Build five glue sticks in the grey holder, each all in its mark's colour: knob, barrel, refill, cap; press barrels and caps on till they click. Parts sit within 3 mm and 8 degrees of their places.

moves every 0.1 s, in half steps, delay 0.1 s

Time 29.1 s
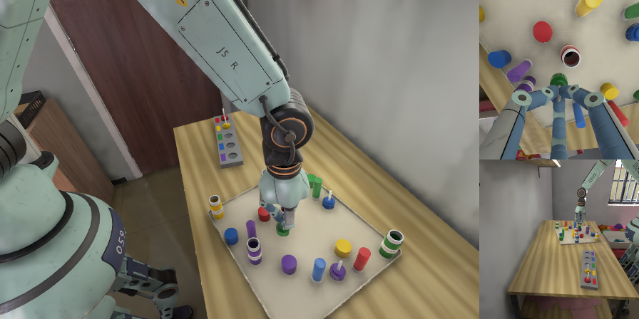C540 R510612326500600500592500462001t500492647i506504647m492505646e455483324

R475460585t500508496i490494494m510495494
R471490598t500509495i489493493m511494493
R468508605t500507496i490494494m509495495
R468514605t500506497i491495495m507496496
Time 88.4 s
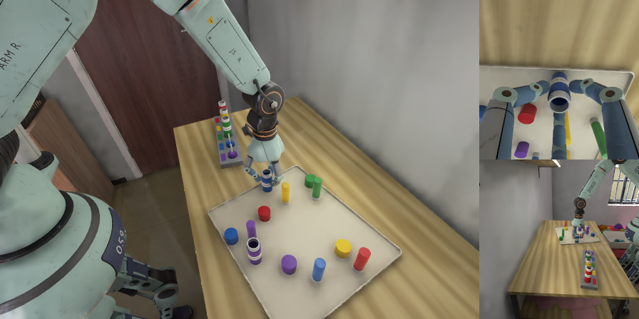C540 R505628370500600500600500504032t500477646i521512646m479513646e459495348

Rt500505500i496498500m504498500
Rt500503500i498499500m505497500
Rt500501500i499500500m501499500
R499496502t500505498i493496497m506496497
R496480505t500510495i488492494m511493494
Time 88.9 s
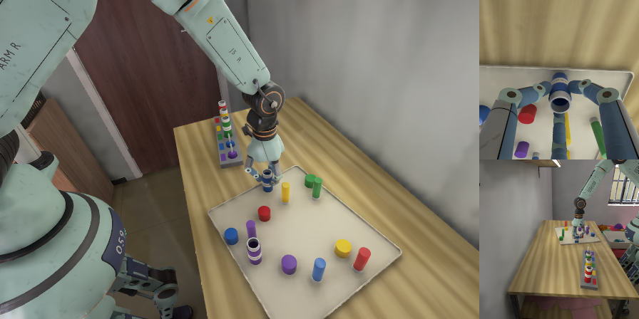C540 R505627370500600500600500504027t500480647i520512647m481511647e459495348

R493462512i488492494m512493494
R479452539
R464450570
R454458585
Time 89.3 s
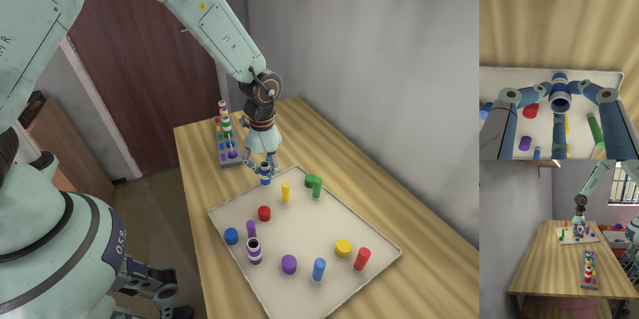C540 R504622372500600500600500504025t500481646i519511646m482511646e455490349

R450466590
R451468593
R452470591
R452470591
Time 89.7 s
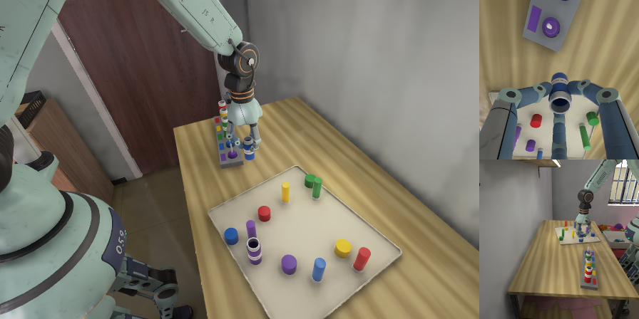C540 R494613391500600500600500504025t500481646i519511646m482511646e446486357

R451470593
R451476593
R454488585
R467504560
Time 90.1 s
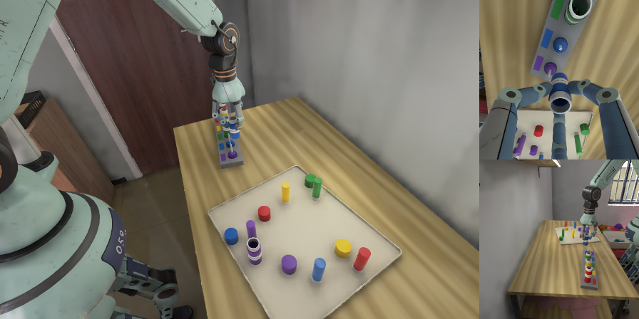C540 R482606413500600499600500504025t500481646i519511646m482511646e439486365

R482516532t500509496i487492494
R493514514i488493494
R496510505
R499504502
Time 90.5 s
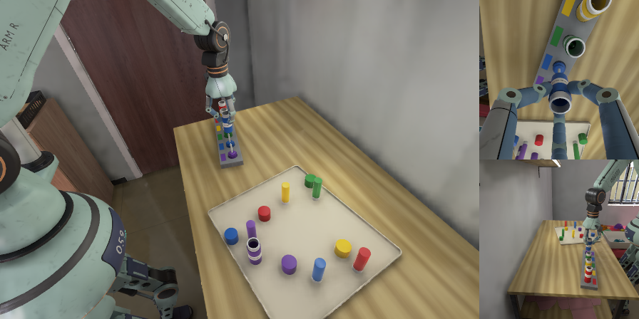C540 R477608422500600500600500504025t500481646i519511646m482511646e437488370

hold
hold
hold
hold
R498514499
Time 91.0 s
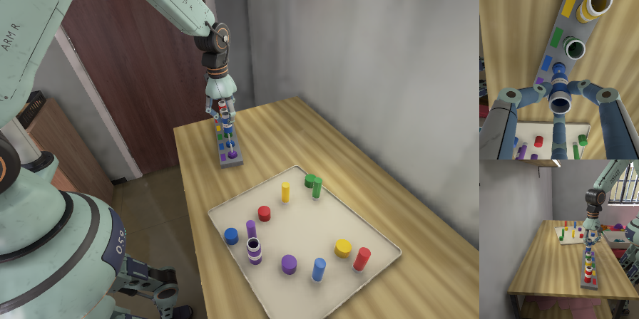C540 R476608422500600500600500504025t500481646i518511646m482511646e437489371

R498528499
R498536499
R498538499501500498500
R498534499
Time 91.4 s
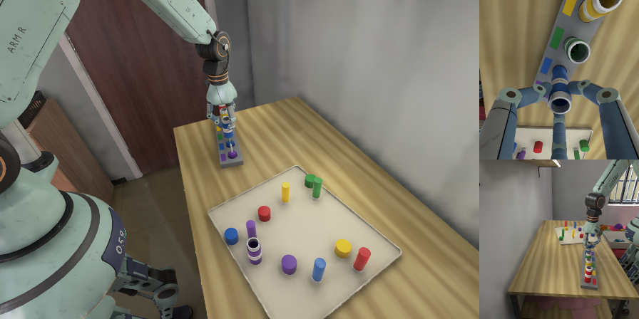C540 R476614422500600500600500504025t500481646i518511646m482511646e438491372

R500528500
R500522500
R500514500
R500512500
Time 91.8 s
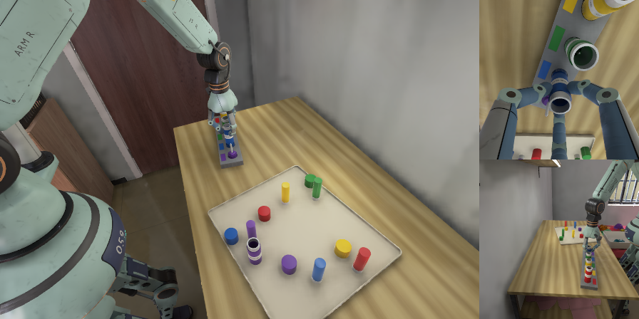C540 R476620422501600500600499504025t500481646i518511646m482511646e440494374

R500514500
R500518500
R500520500i488492494m512493494
R500526500t500510496i487491494m513492494
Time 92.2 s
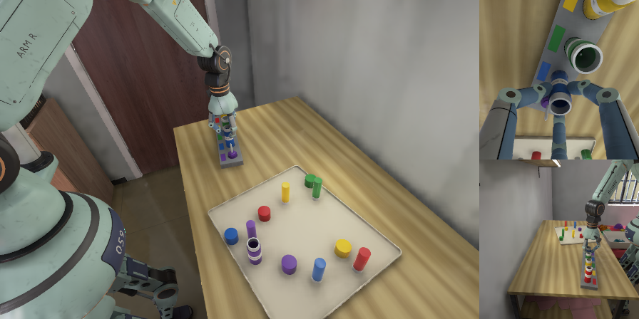C540 R476622422501600500600499504024t500481646i518510646m482511646e440496375

R500530500t500512495i485491493m515491493
R498530499m516491493
Ri485491493
Rt500512495
hold
R501526498
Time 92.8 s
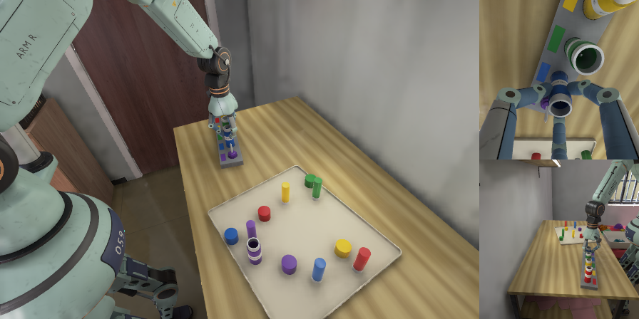C540 R476623422501600501600499504024t500481645i518510645m482511645e441496375

R500514500
R500502500
R500496500
R500492500
R500492500
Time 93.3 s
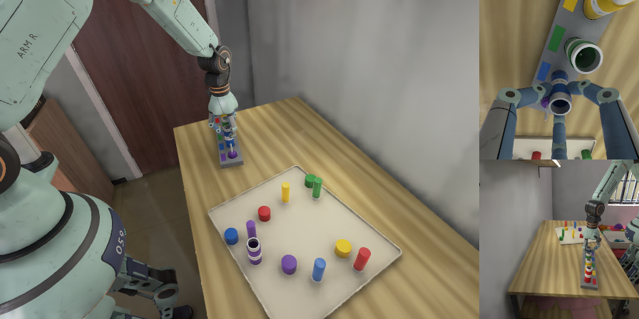C540 R476622422501600500600499504024t500481646i518510646m482511646e440496375

Rt500509497i489494495m511494495
hold
hold
R500506500
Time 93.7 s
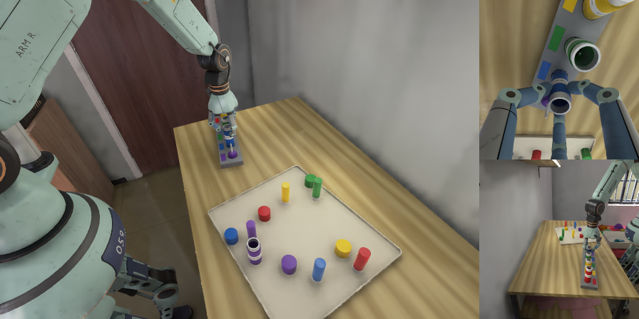C540 R476621422501600500600499504025t500480646i518510646m482511646e440495375

R500512500t500507497i491495496m508495496
R500510500t500502499i497498499m503498499
R498506499t500499500i501500500m499500500
Rt500497500i503501500m497501500
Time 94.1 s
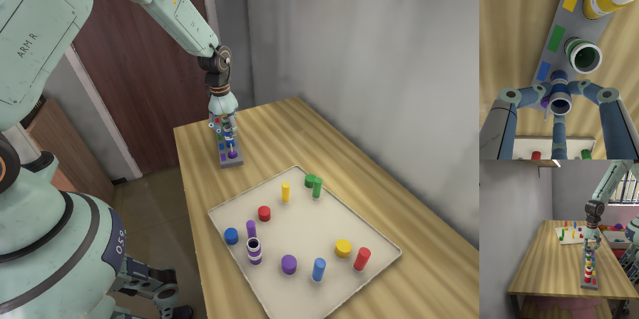C540 R476622422501600500600499504026t500480646i519511646m482511646e440496375

Rt500495500i504502500m496502500
Rt500490500i507504500m493504500
Rt500493500m495503500
Ri502502500
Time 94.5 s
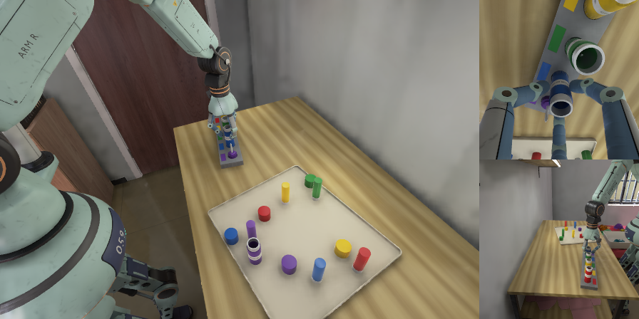C540 R476623422501600500600499504036t500474646i523513646m477513646e440496375

hold
hold
R500478500
R502456494
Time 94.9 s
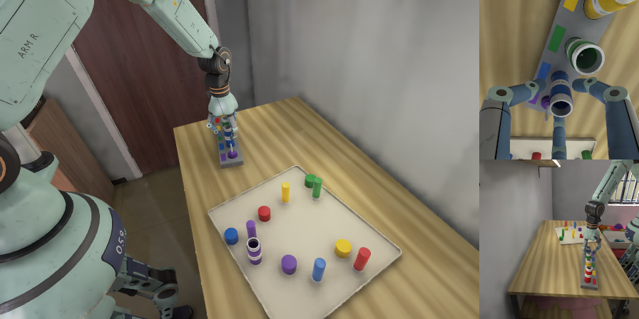C540 R476622422501600500600499504043t500470646i525515646m474515646e440496375

R505440470500502500500
R509436441
R514458416
R516484397499502502500
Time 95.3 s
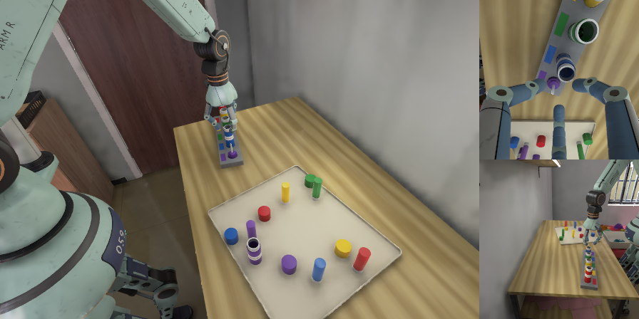C540 R477609414501600501600499504043t500470646i525515646m474515646e438487368

R518500392497504501500
R518506394
R517508391498502499500
R517508391500504500500
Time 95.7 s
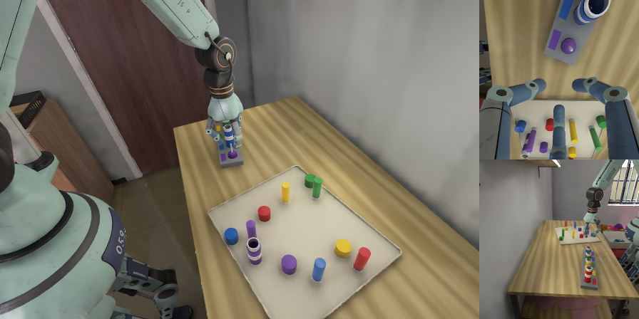C540 R481609390500600500600500502043t500470646i525515646m474515646e439480356

R518508394
R518508392497502501500
R518506392497504501500
R517508391
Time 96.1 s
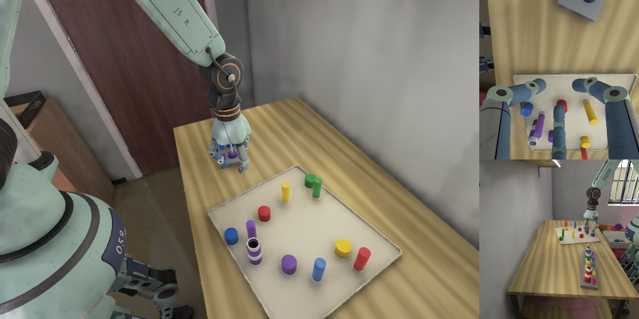C540 R485611366500600500600500499043t500470646i525515646m474515646e442477345

R516508393498502499500
R517508391498502499500
R517508391498504499500
R518508392
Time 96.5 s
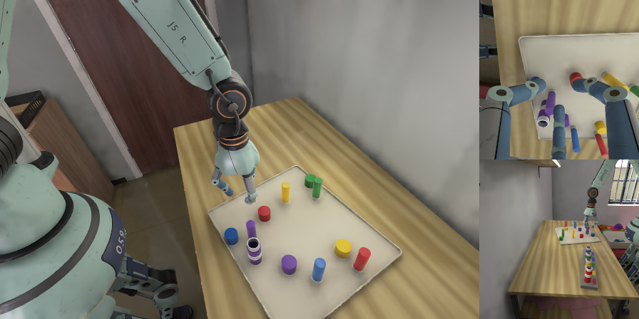C540 R489613342500600500600500497043t500470646i525515646m474515646e445476333

R517508395
R516510399498502499500
R513514424
R509516452
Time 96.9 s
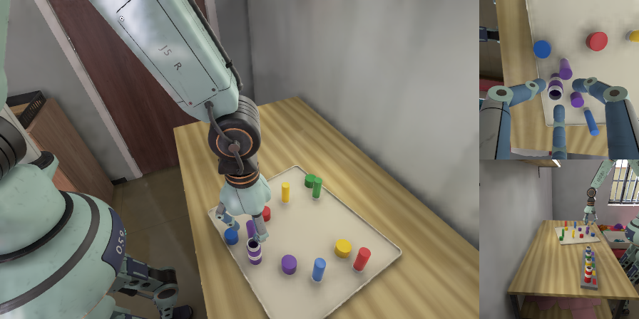C540 R492614322500600500600500496043t500470646i525515646m474515646e448477322

R504510478
hold
hold
hold
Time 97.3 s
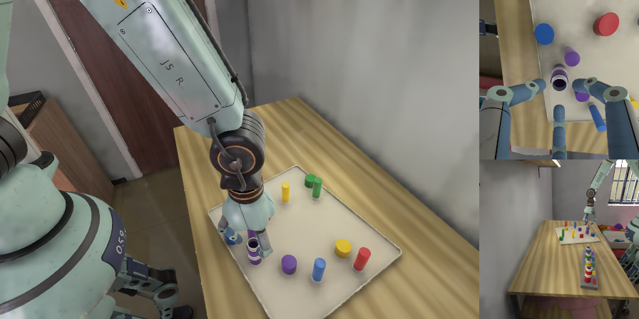C540 R493617316500600500600500496043t500470646i525515646m474515646e450479318

R499512502
R499524504
R499536504
R499542502t500504500i497498500m504498500
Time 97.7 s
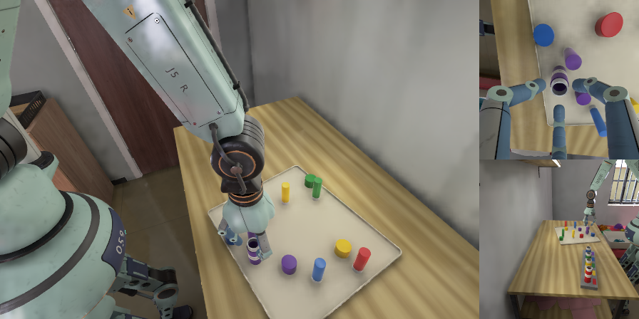C540 R493620316500600500600500495043t500470646i525515646m474515646e452480319

R499536502
R500526500t500504500m504498500
R500514500t500504500i497498500m504498500
R500504500t500504500m504498500
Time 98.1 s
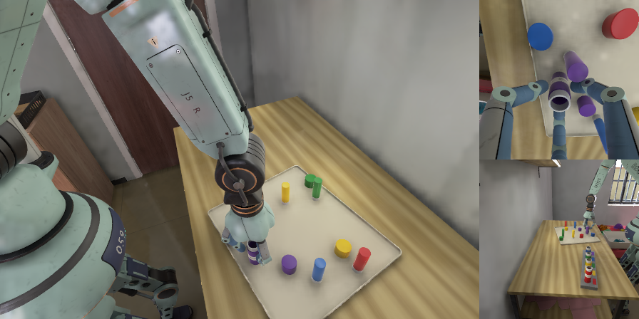C540 R493627316500600500600500495035t500475646i523513646m478513646e457485319

Rt500504500i497498500m504498500
Rt500504500i497498500m504497500
Rt500502500i497498500m499500500
Rt500502499i498499499m503498498
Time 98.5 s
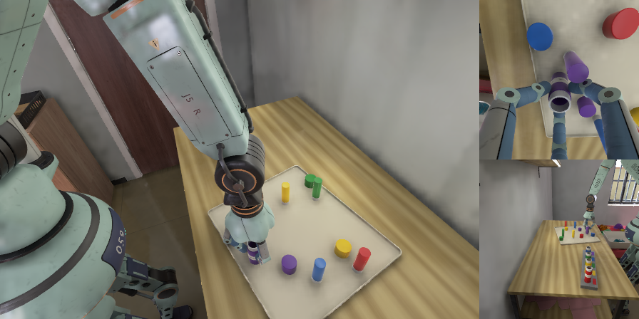C540 R493627316500600500600500495028t500479647i520512646m482511647e457486319

R500498500t500507497i492495496m510494495
R500480500t500511495i487492494m515491493
R500458500t500509496i490494495m511493495
R499432504
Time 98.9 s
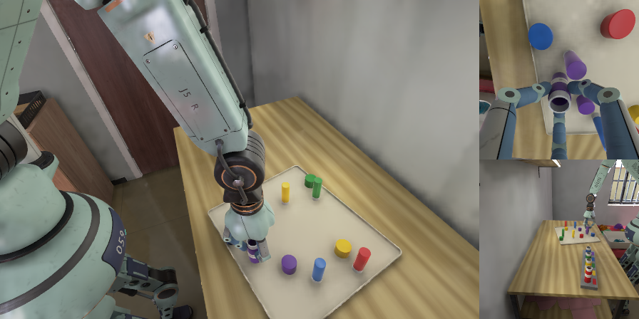C540 R493624316500600500600500495025t500480646i519511646m483510646e456484319

R497414514
R495412537i490494495m511494495
R492426563t500510496i488493495m513493494
R488456585501500503500t500512495i487492494m515492493
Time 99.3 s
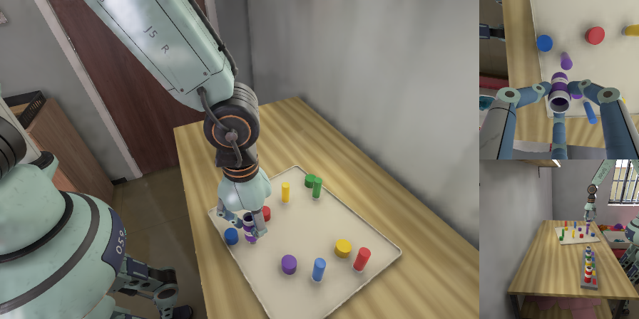C540 R492607322501600499600499495025t500480646i519511646m483510646e444474321

R486482597i486492493m515491492
R486498603
R486504603
R483506605
